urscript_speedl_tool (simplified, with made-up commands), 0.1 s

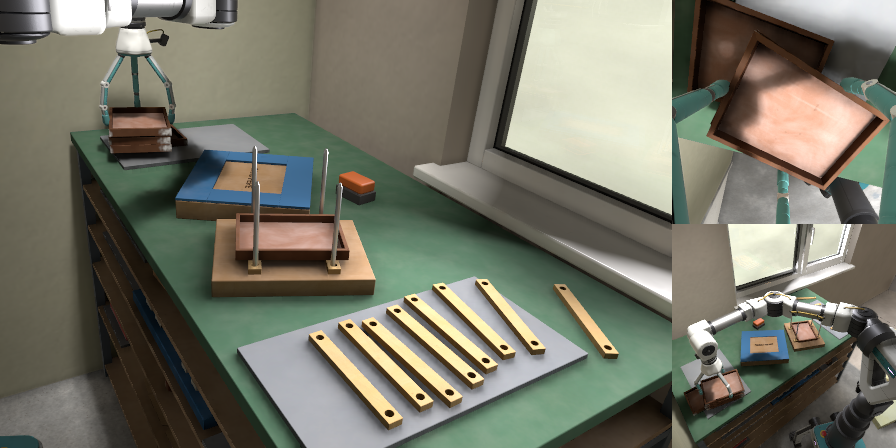R -439 407 1339, 1 100 0, 34 0 -94, 144, tips 0 -75 200, 69 39 200, -71 39 199. Base. Camera 1290, 4 44 90, 100 -8 0

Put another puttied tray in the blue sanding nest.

speedl(in_tool([0.096, 0.136, -0.043, 0.00, 0.00, 0.17]), a=5)
rq_move(67)
set_thumb([0.000, 0.000, 0.000])
set_index([-0.006, 0.011, 0.000])
set_middle([0.000, 0.000, 0.000])
set_base([0.000, 0.000, 0.00])
